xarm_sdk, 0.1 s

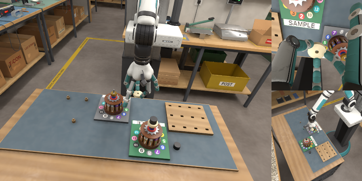R 527 -6 193, 0 1 -100, -72 -70 -1, 34, tips 0 -24 146, 96 -31 142, 15 21 146, -15 21 146, -89 -29 145. Base. Camera 1102 -19 639, -80 0 -60, -6 99 8
arm.set_servo_cartesian([526.8, -6.3, 192.7, -179.6, 0.1, -45.9])
arm.set_gripper_position(185)
arm.move_thumb(0.0, -24.0, 146.0)
arm.move_index(96.0, -31.2, 142.4)
arm.move_middle(15.1, 20.8, 145.9)
arm.move_ring(-15.1, 21.0, 146.2)
arm.move_little(-89.3, -28.8, 145.2)
base.move(0.0, 0.0, 0.0)

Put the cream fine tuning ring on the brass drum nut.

arm.set_servo_cartesian([500.9, -57.2, 187.2, -180.0, 0.0, -45.9])
arm.set_gripper_position(106)
arm.move_thumb(0.0, -11.8, 140.4)
arm.move_index(95.8, -31.2, 142.5)
arm.move_middle(9.1, 12.6, 141.3)
arm.move_ring(-8.4, 12.2, 141.3)
arm.move_little(-89.2, -28.7, 145.3)
base.move(0.0, 0.1, 0.0)
